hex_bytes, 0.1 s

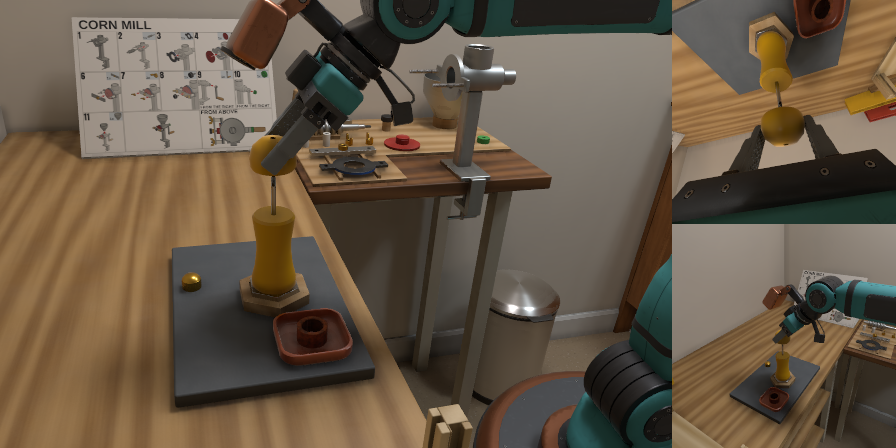R -64 233 640, -63 77 -11, 17 0 -98, 54. Camera 454, 2 45 89, 100 -4 0

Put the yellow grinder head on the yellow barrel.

800800800800800800999
